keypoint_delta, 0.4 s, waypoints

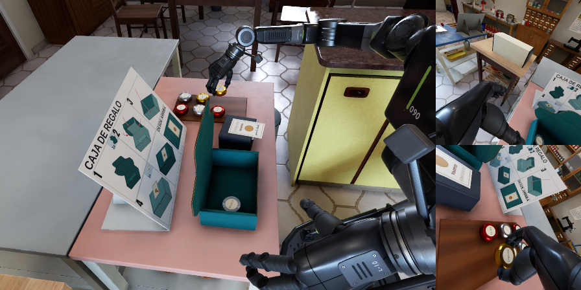R -5 608 915, -12 98 15, -79 0 -62, 49, tips 15 14 125, 23 79 125, 6 77 125, -10 40 61, -21 40 54. L 78 351 172, -35 68 64, 75 -21 63, 96, tips 15 12 123, 21 -106 124, 4 -106 125, -13 -107 122, -28 -104 102. Base. Camera 687, -1 71 70, 100 2 0

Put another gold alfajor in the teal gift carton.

R519467435494500490514500514t500514498i499493499m500492498r500501497l500500498 L500500500500500500500500500 B500500500
